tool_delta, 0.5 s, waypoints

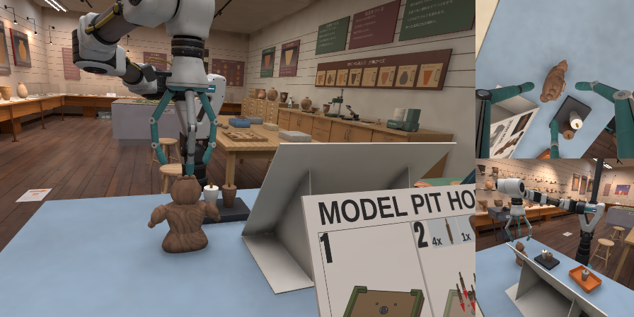R -96 154 529, 0 100 0, -30 0 95, 87, tips 0 -50 199, 43 25 200, -43 25 199. Base. Camera 349, 2 26 97, 100 -6 0

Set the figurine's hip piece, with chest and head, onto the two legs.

R500501670500500499501t500500500i500500500m500500500 B500500500
